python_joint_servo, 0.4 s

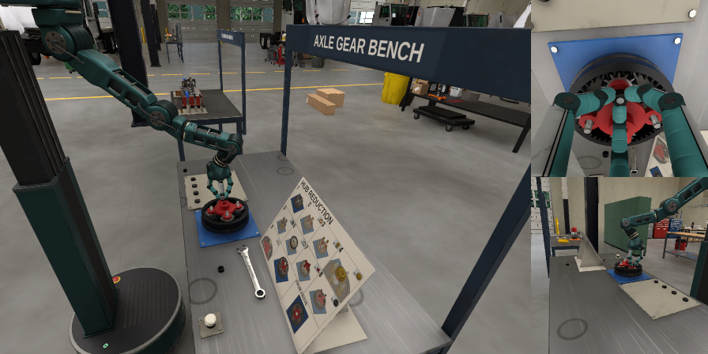R joints 22 44 32 8 -112 13, 498 -160 92, 4 -3 -100, 82 -57 5, 13, tips 0 -14 152, 14 8 152, -12 7 152. Torso joints 842. Base. Camera 344 -1101 708, 30 82 -49, 94 -33 2
arm.servo_j([0.392, 0.761, 0.553, 0.138, -1.948, 0.226])
arm.gripper.move(0.013)
arm.move_thumb(0.000, -0.014, 0.152)
arm.move_index(0.014, 0.008, 0.152)
arm.move_middle(-0.012, 0.007, 0.152)
torso.move(0.842)
base.move(0.000, 0.000, 0.000)

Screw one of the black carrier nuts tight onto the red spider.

arm.servo_j([0.500, 0.558, 0.940, 0.612, -1.796, 1.077])
arm.gripper.move(0.001)
arm.move_thumb(0.000, 0.005, 0.141)
arm.move_index(-0.011, -0.006, 0.135)
arm.move_middle(0.013, -0.006, 0.135)
